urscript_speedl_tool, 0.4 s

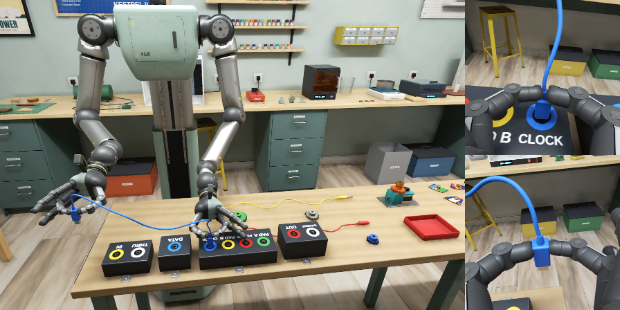R -400 415 537, 5 20 -98, -100 -1 -5, 11, tips 0 -17 128, 23 78 145, 0 12 131, -23 77 146. L -63 541 593, 12 19 -97, -99 -1 -13, 2, tips 0 13 129, 23 -100 131, 0 -7 131, -23 -101 131. Base. Camera 631, 0 43 91, 100 0 0

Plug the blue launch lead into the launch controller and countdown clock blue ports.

speedl(in_tool([0.000, 0.000, 0.000, 0.00, 0.00, 0.00]), a=5) # right
rq_move(255) # right
set_thumb([0.000, 0.000, 0.000]) # right
set_index([0.000, 0.000, 0.000]) # right
set_middle([0.000, 0.000, 0.000]) # right
set_ring([0.000, 0.000, 0.000]) # right
speedl(in_tool([-0.002, 0.001, -0.001, 0.00, 0.00, 0.00]), a=5) # left
rq_move(255) # left
set_thumb([0.000, 0.000, 0.000]) # left
set_index([0.000, 0.018, 0.013]) # left
set_middle([0.000, 0.000, 0.000]) # left
set_ring([0.000, 0.020, 0.013]) # left
set_base([0.000, 0.000, 0.000])
